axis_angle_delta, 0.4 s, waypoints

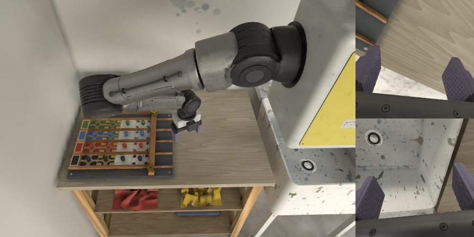R 221 -185 1028, -2 14 -99, -24 96 13, 94. L 239 343 953, 0 0 -100, 42 -91 0, 85. Base. Camera -408 394 1743, 67 -2 -74, -2 -100 0

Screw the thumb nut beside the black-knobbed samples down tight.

done
